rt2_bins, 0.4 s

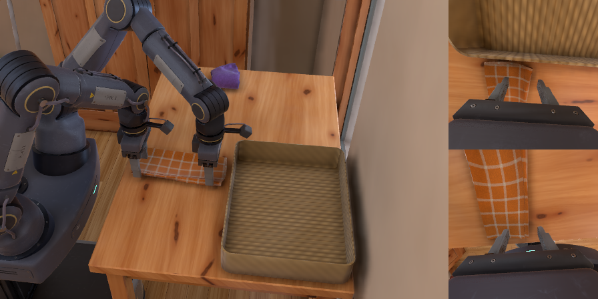R 316 73 841, 0 3 -100, -2 -100 -3, 61. L 508 66 841, 0 3 -100, -1 -100 -3, 61. Base. Camera 636 -846 1742, -8 74 -67, 99 11 1

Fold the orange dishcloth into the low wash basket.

0 128 128 108 129 129 128 140 129 129 108 128 128 128 139 128 128 128
